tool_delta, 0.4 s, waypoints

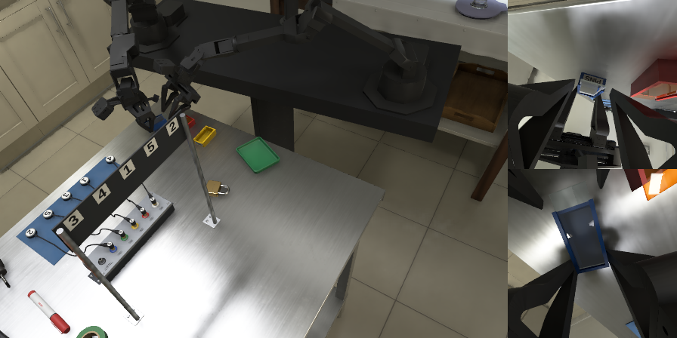R -388 794 852, 3 100 -1, 55 -3 -83, 34. L -330 778 892, -61 65 -45, 57 -2 -82, 44. Camera 1658, -7 76 64, 100 9 0

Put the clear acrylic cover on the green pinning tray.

R500500501500500500496 L504499506501501503500
